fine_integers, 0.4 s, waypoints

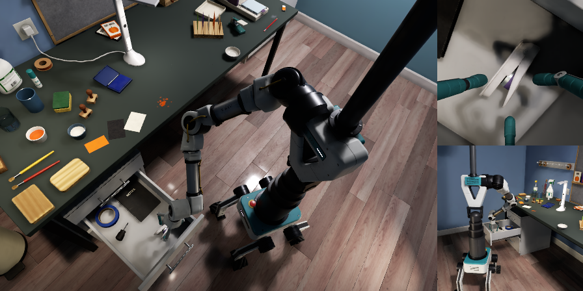R 555 -86 385, 23 -2 -97, -49 86 -14, 67, tips 0 -40 199, 35 20 200, -34 19 199. Base. Camera 555 230 1719, -27 -44 -85, -92 37 11
55491,-8564,38467,-7702,28165,-1257,6732,0,-4037,19916,3504,2012,19971,-3425,1948,19935,0,0,0

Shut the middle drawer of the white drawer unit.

53319,-7450,48431,-7796,27251,-4370,6717,0,-4090,19914,3489,2015,19978,-3380,1936,19938,-5,17,0
